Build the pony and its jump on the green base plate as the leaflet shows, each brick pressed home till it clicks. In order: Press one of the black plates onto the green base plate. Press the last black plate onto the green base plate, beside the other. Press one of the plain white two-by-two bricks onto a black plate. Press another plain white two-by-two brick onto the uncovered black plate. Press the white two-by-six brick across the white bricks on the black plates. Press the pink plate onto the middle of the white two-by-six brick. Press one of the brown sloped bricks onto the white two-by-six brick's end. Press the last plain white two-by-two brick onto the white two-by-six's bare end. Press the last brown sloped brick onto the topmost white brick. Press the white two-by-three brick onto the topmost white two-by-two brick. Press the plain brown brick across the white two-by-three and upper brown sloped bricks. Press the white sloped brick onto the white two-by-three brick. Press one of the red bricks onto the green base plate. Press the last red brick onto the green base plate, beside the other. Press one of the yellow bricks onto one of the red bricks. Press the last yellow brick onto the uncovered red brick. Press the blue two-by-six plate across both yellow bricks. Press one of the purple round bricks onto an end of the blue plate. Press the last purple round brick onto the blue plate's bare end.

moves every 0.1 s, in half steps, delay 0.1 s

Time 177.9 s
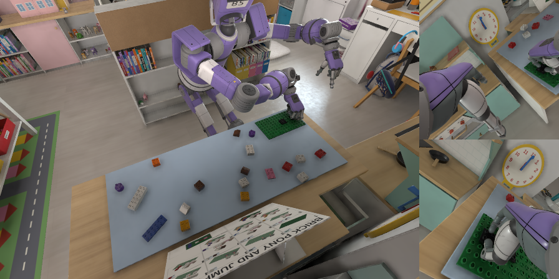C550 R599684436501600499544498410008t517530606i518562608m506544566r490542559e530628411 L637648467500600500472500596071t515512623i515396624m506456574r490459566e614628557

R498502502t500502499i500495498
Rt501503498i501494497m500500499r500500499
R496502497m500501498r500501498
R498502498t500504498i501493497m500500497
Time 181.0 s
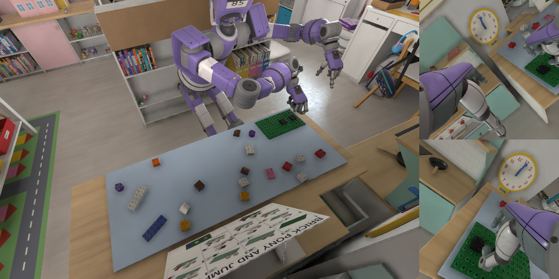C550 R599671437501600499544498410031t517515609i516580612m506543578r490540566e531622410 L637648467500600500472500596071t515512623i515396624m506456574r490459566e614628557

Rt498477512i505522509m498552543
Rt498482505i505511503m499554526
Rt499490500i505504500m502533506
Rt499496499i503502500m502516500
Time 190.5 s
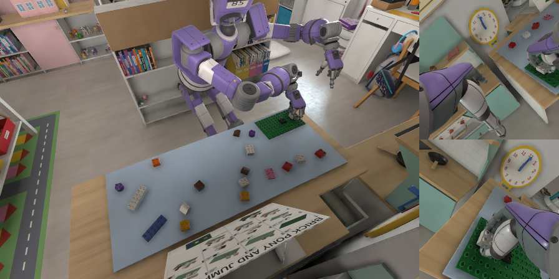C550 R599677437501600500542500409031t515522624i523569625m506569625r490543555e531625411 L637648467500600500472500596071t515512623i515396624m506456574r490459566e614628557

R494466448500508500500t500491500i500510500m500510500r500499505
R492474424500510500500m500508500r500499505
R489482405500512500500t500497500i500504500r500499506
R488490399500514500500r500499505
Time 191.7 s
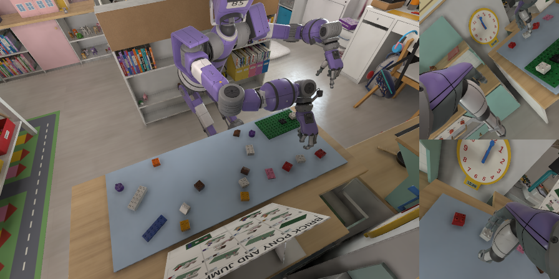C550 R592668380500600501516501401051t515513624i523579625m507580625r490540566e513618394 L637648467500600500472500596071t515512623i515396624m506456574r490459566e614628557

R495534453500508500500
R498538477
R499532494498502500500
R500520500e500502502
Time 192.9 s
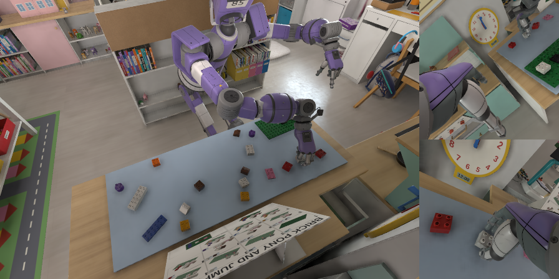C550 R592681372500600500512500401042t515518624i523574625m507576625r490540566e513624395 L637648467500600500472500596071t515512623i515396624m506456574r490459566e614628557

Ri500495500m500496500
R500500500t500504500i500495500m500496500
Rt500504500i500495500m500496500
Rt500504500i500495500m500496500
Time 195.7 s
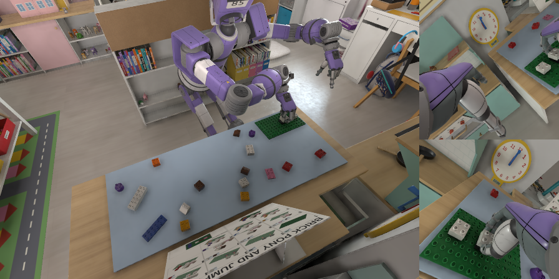C550 R586677430500600500539500408026t515525624i524565625m507566625r490543556e521623401 L637648467500600500472500596071t515512623i515396624m506456574r490459566e614628557

hold
hold
R498502500498500498500
R496504501498498498500
R496506501
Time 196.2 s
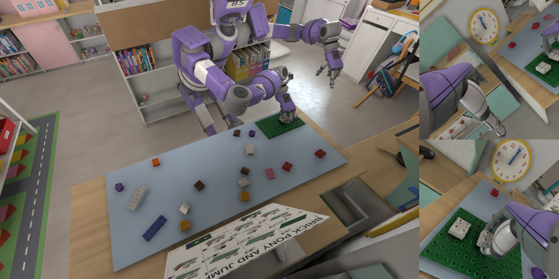C550 R585677430501600500540499408026t515525624i524565625m507566625r490543556e521623401 L637648467500600500472500596071t515512623i515396624m506456574r490459566e614628557

hold
R498502500
R496502499
R498502502
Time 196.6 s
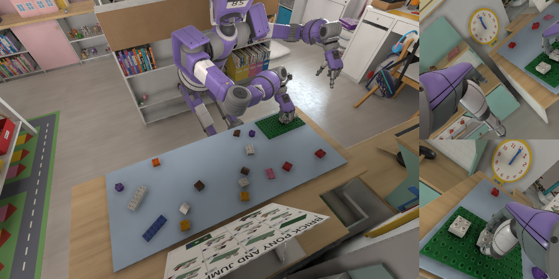C550 R585678430501600500540499408026t515525624i524565625m507566625r490543556e520624400 L637648467500600500472500596071t515512623i515396624m506456574r490459566e614628557

R501502504
R505502505
R506502501
R503502496
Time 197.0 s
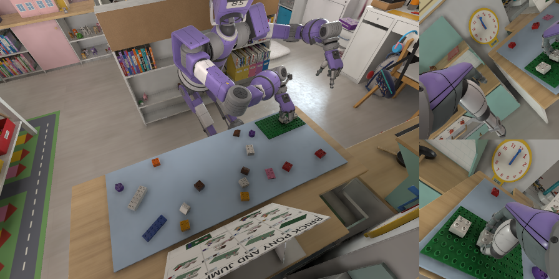C550 R585678430501600500540499408026t515525624i524565625m507566625r490543556e521624401 L637648467500600500472500596071t515512623i515396624m506456574r490459566e614628557

R501502494
R499502496
R496504499
R498512502
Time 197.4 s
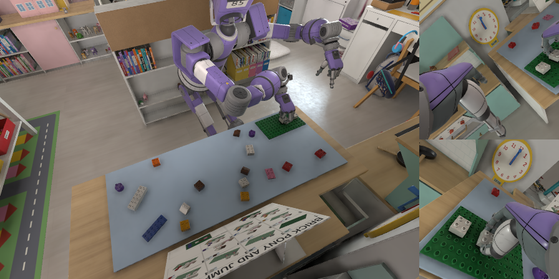C550 R585678430501600500540499408026t515525624i524565625m507566625r490543556e520624401 L637648467500600500472500596071t515512623i515396624m506456574r490459566e614628557

R500520502
R500522502500500500500
R498520502
R498520500
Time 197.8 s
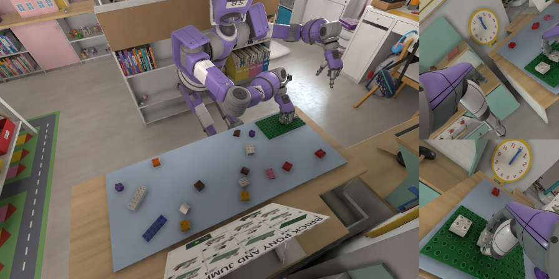C550 R585679430502600499540498408025t515525624i524565625m507566625r490543556e520625401 L637648467500600500472500596071t515512623i515396624m506456574r490459566e614628557

hold
hold
R500512500t502516496i499492498m499493498
R500506500t500501500i500500501m500499500
R500502500t500499500i500501500m500501500
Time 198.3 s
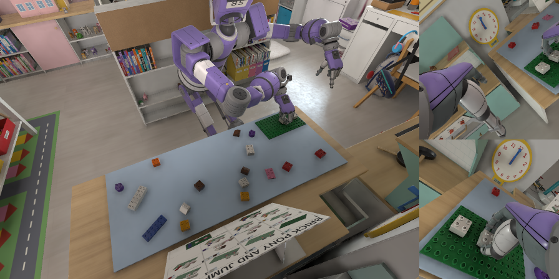C550 R585679430502600500540499408027t514524624i524565626m507566625r490543556e520625401 L637648467500600500472500596071t515512623i515396624m506456574r490459566e614628557

R500496500t500499500i500502500m500502500
R498484500t500499500m500502500e504484499
R494470497500504500500t500498500i500502500m500502500
R474466484500510500500t500493500i500509500m500508500r500499504e486476484
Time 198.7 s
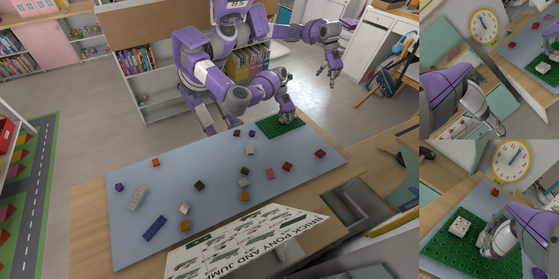C550 R585676430502600500539499408032t514522624i524568626m507569625r490543556e521623400 L637648467500600500472500596071t515512623i515396624m506456574r490459566e614628557

R450470470500518500500t501491500i500512500m500511500r500497506e472460471
R430482456500524500500t501494500r500498508e459446463
R417490448500528502500e450434460
R411498445500530502500r500500504e447432465
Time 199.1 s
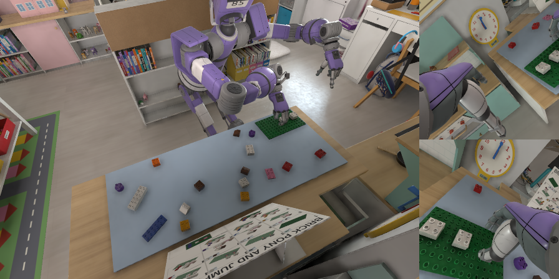C550 R571671421502600499523499403050t515514624i524579626m507579625r490540564e512612393 L637648467500600500472500596071t515512623i515396624m506456574r490459566e614628557

R408500443500534502500e444436471
R408500445502536502500e434462471
R408500445502536502500r500500501e425480472
R410500443500536502500e428474479
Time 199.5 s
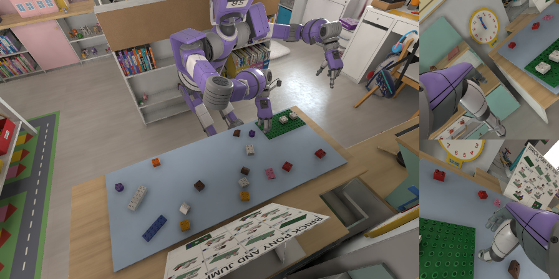C550 R551671409501600499498499400051t515514624i524580626m507580625r490540566e498603386 L637649467500600500472500596071t515512623i515396624m506456574r490459566e614628557

R412500443500536502500e424476482
R411500445500538502500e414490482
R411500447500536502500e411504488
R413500448500536502500e414502494
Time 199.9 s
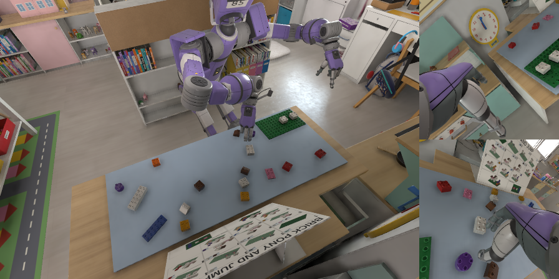C550 R531671397501600499471500404051t515514624i524580626m507580625r490540566e479600383 L637648467500600500472500596071t515512623i515396624m506456574r490459566e614627557

R413500448500538500500e409502500
R415500448500538500500e412504506
R417500448500536502500e417506511
R417500448500536502500e417502515
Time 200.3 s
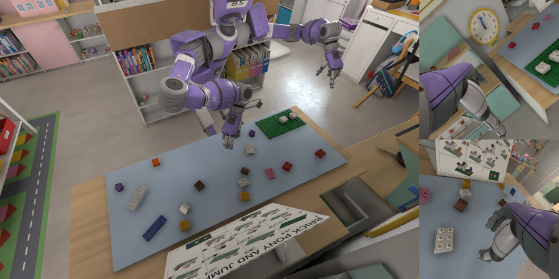C550 R513671386501600499445500416051t515514624i524580626m507580625r490540566e460601384 L637648467500600500472500596071t515512623i515396624m506456574r490459566e614627557

R415500448500536502500
R417500448500536500500
R419500451500536500500
R417500448500536502500
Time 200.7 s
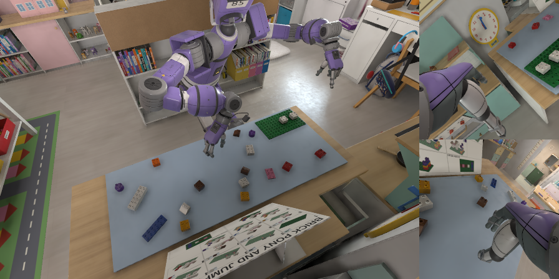C550 R494671374501600500424500435051t515514624i524580626m507580625r490540566e442603390 L637648467500600500472500596071t515512623i515396624m506456574r490459566e614628557

R417500448498536502500
R417500448498536500500
R415500450500536500500
R413500450500536502500
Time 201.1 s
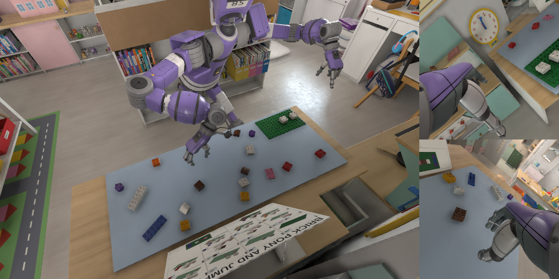C550 R476671363501600500409501458051t515514624i524580626m507580625r490540566e430606396 L637648467500600500472500596071t515512623i515396624m506456574r490459566e614628557

R411500445500538502500
R413500446500536500500
R413500446498534500500
R411500445498534502500
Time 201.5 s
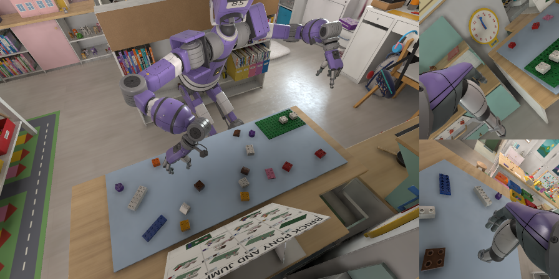C550 R456671351501600500401501484051t515514624i524580626m507580625r490540566e424607401 L637648467500600500472500596071t515512623i515396624m506456574r490459566e614628557

R409500445500534502500
R411500445500532500500
R413498446498532500500
R413500446498530502500
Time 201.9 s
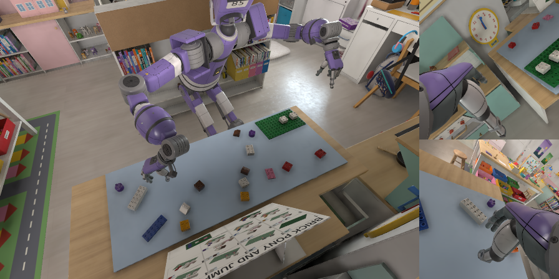C550 R436671339501600500400501510051t515514624i524580626m507580625r490540566e425607400 L637648467500600500472500596071t515512623i515396624m506456574r490459566e614628557

R419502449500526502500e528494476
R430506456498522502500e533492473
R445510463498518502500
R465520476498510502500
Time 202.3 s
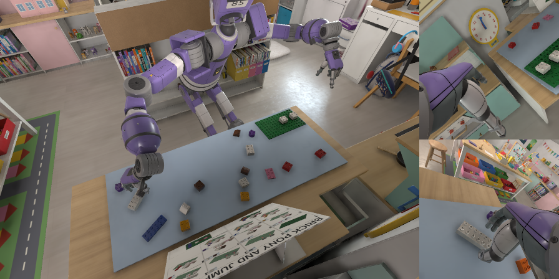C550 R421672330501600500404500527051t515514624i524580626m507580625r490540566e432606395 L637648467500600500472500596071t515512623i515396624m506456574r490459566e614628557

R484526487
R497516495
R502506498500500500500
hold
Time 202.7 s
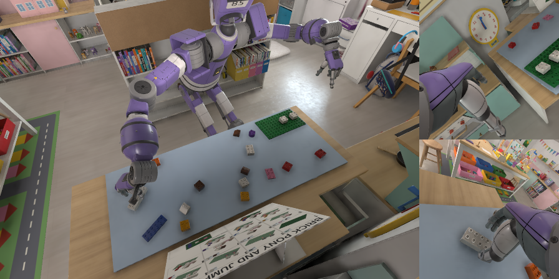C550 R419676329500600500404500529051t515514624i524580626m507580625r490540566e434608393 L637648467500600500472500596071t515512623i515396624m506456574r490459566e614628557

hold
R502514500t500503500i500497500m500498500
R502528500t500505500i500495500m500495500
R502530498500500502500i500495500
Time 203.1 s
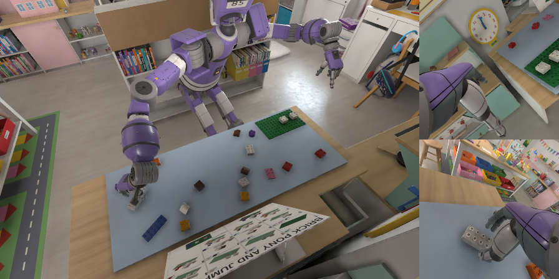C550 R419679329500600500404500529046t515516624i524577626m507578625r490540566e435609393 L637648467500600500472500596071t515512623i515396624m506456574r490459566e614628557

R502520498t500504500i500494500m500495500
R502510500t500504500i500494500m500495500
Ri500494500m500495500
Rt499504500i500494500m500495500
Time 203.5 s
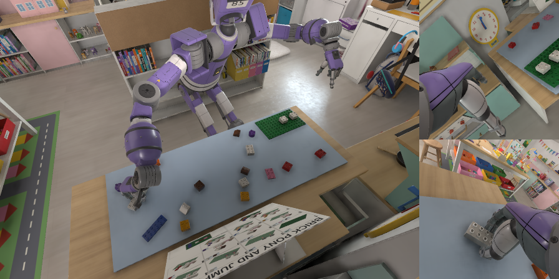C550 R419682328499600500404499529035t516521624i524570626m507571625r490540566e437610392 L637648467500600500472500596071t515512623i515396624m506456574r490459566e614628557

Rt499504500i500494500m500496500
Rt500504500i500494500m500496500
Rt500499500i500499499m500495500
hold
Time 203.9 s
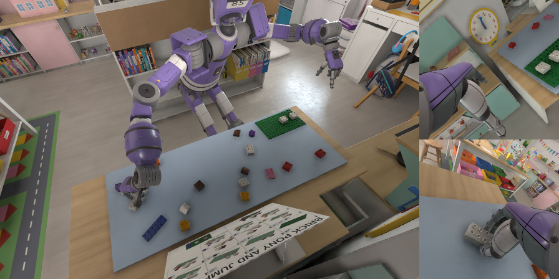C550 R419682328499600500404499529029t515522625i524566626m507566625r490540566e436610392 L637648467500600500472500596071t515512623i515396624m506456574r490459566e614628557

Rt501513497i499492498m499496498r500500499
Rt502526493i498487497m499493496r500500497
Rt503534488i497483495m499488494
R500498500t504532489r500500497
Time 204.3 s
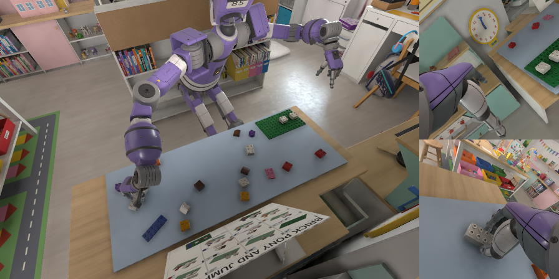C550 R419682328499600500404499529026t514524624i524565626m506566625r490540564e436610392 L637648467500600500472500596071t515512623i515396624m506456574r490459566e614628557

R502480500500498500500i498482494r500500497
R509460506500494500500m499487495r500500497
R533458521500486500500r500500497
R559466538500480500500
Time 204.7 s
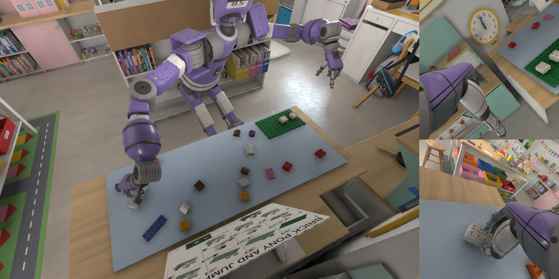C550 R423675330499600500403499524026t514524624i525564626m506566625r490540560e431607395 L637648467500600500472500596071t515512623i515396624m506456574r490459566e614628557

R580478547500476500500r500501497
R591490553500472498500
R594496557502468498500
R592496557502468500500r500501499
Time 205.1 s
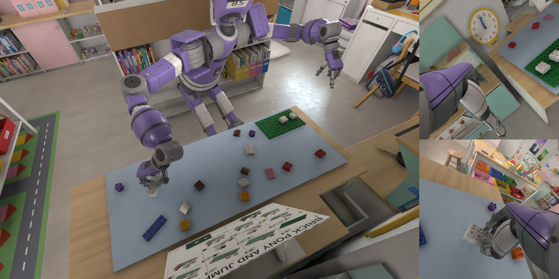C550 R441672341500600499400500503026t514524624i525564626m506566625r490541557e424607401 L637648467500600500472500596071t515512623i515396624m506456574r490459566e614628557

R592498557502468500500
R596498558502466498500
R594498556502466498500m500487495r500501499
R592498555502466498500e521490481
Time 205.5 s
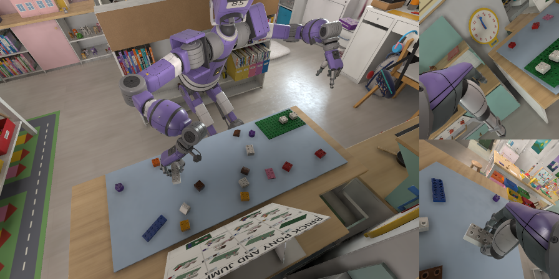C550 R461671353500600499402499478026t514524624i525564626m506566625r490542556e425607400 L637648467500600500472500596071t515512623i515396624m506456574r490459566e614628557

R594496557502464500500e530488474
R592496555502464500500e537488473
R594496556502462498500e545490471
R592496555502462498500e551488470
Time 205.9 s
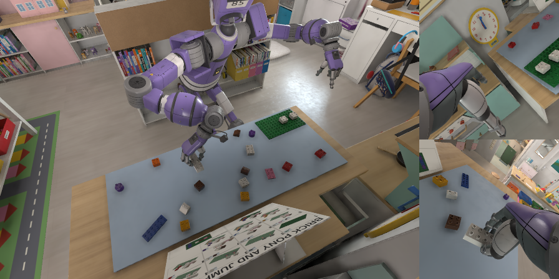C550 R482670366500600499412499452026t514524624i525564626m507566625r490543556e434604394 L637648467500600500472500596071t515512623i515396624m506456574r490459566e614628557

R589496555502462500500e560488469
R591496555500462500500e568488468
R591496555500464498500e571490471
R592496555502462498500t505531489i496482493e579492474
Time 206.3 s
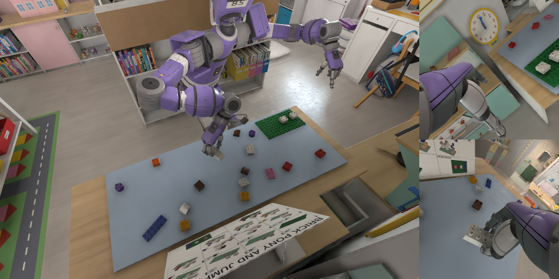C550 R501669378500600499429499429026t514524624i525564626m507566625r490543556e448602387 L637649467500600500472500596071t515512623i515396624m506456574r490459566e614628557

R591496555502462498500e585488477
R591498555502462500500
R589496553500464500500
R591492553500464498500
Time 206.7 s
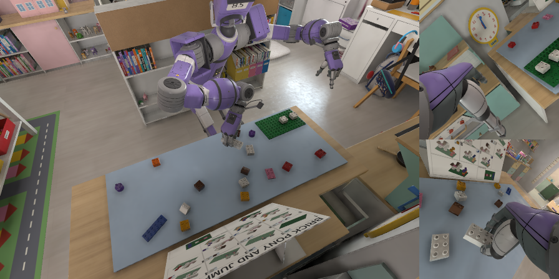C550 R521668390500600499452499412026t514524624i523564625m506565625r490543556e468600383 L637648467500600500472500596071t515512623i515396624m506456574r490459566e614629557

R591496555502464498500e595490503
R592496555502462500500e592486507
R592496555500462498500e596472517
R592496557500464498500e596472523
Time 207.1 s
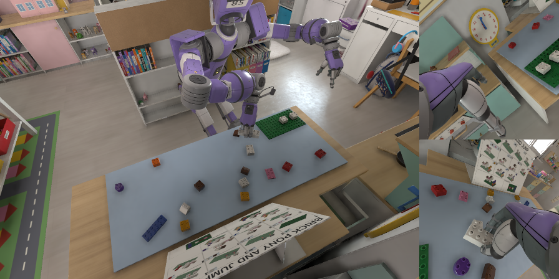C550 R541667402500600500479500402026t514524624i523564625m506565625r490543556e489597385 L637649467500600500472500596071t515512623i515396624m506456574r490459566e614628557

R592494555500464498500e587482526
R591496555500466500500e576496528
R591494555500466500500e574500532
R592494555502466498500e569498535
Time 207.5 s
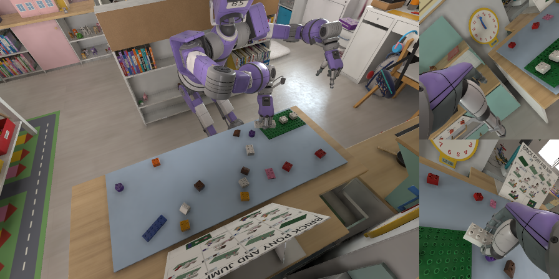C550 R561666414500600500505500400026t514524624i523564625m506565625r490543556e508595391 L637648467500600500472500596071t515512623i515396624m506456574r490459566e614628557

R594494556500466498500e565498539
R592494555500468498500
R589498555500470498500
R581502549500474498500
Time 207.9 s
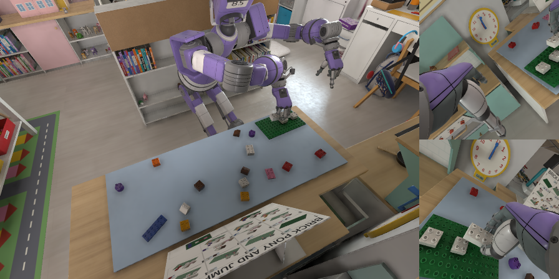C550 R582665426500600500529500404026t515524624i523564625m506565625r490543556e522595400 L637648467500600500472500596071t515512623i515396624m506456574r490459566e614628557

R569512539500478498500
R552524531500482498500
R528532515
R510530504500496500500
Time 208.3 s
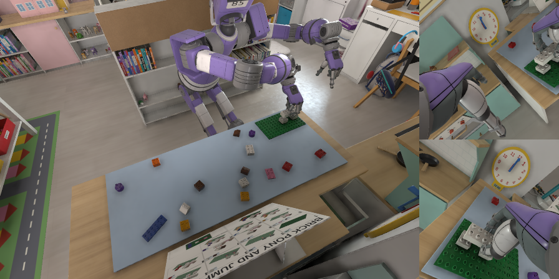C550 R593670433500600500541500409026t515524624i523564625m506565625r490543556e530600407 L637648467500600500472500596071t515512623i515396624m506456574r490459566e614628557

R500520500
R498506500500500498500
hold
hold
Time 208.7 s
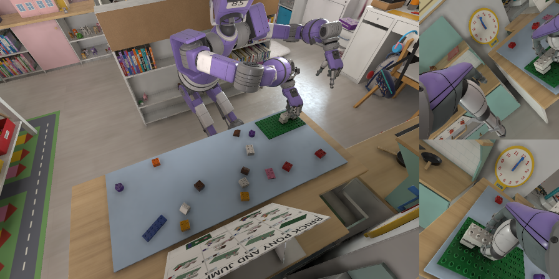C550 R593672433501600500541500409026t515524624i523564625m506565625r490543556e530601406 L637648467500600500472500596071t515512623i515396624m506456574r490459566e614628557

R498502500500500498500
R496504499498500498500
R498506500
hold
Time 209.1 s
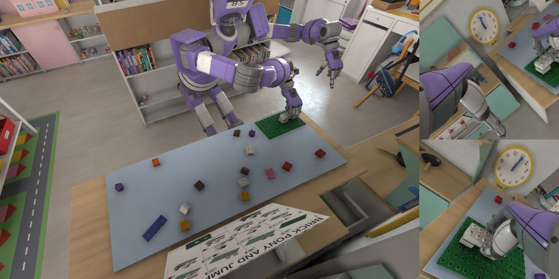C550 R593673433502600500541499409026t515524624i523564625m506565625r490543556e530602406 L637648467500600500472500596071t515512623i515396624m506456574r490459566e614628557

R502504500
R504502501
R502502498
R499502496
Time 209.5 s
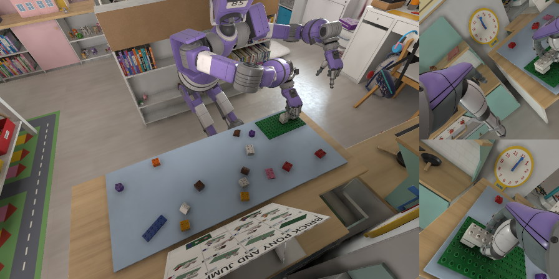C550 R593673433502600500541499409026t515524624i523564625m506565625r490543556e530602407 L637648467500600500472500596071t515512623i515396624m506456574r490459566e614628557

R497502495
R494502499
R495502503
R499502506
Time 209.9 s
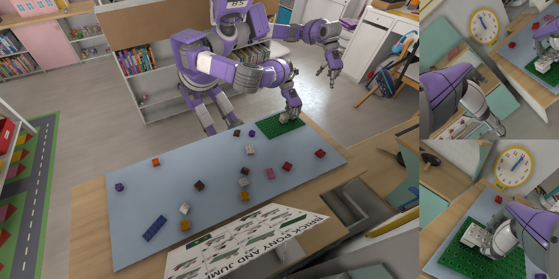C550 R592673433502600500541499409026t515524624i523564625m506565625r490543556e530602406 L637648467500600500472500596071t515512623i515396624m506456574r490459566e614628557

R501504504
R504506501t503530490i498481493m499488495
R502516498
R500528500
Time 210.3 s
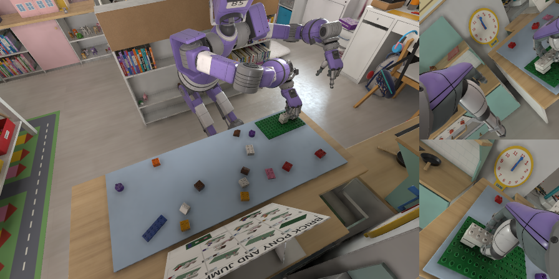C550 R593673433502600499541499409025t514524624i524564625m506565624r490543556e530602406 L637648467500600500472500596071t515512623i515396624m506456574r490459566e614628557

R500532500
R500530500t504532489i498484495m500488495
R500530500e505510505
hold
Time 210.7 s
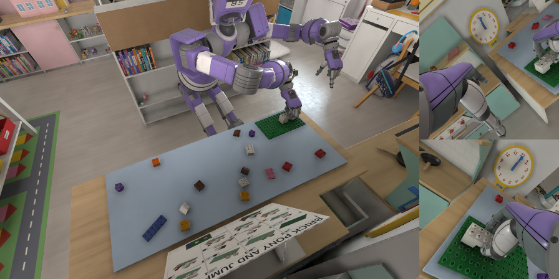C550 R593675433503600499541498409025t514524624i524563625m506564623r490543556e530603406 L637648467500600500472500596071t515512623i515396624m506456574r490459566e614628557

hold
hold
R500516500t502517496i499492498m500494498
R500506500t500501500i500499500m500499500
R502502500t500499500i500501500m500501500
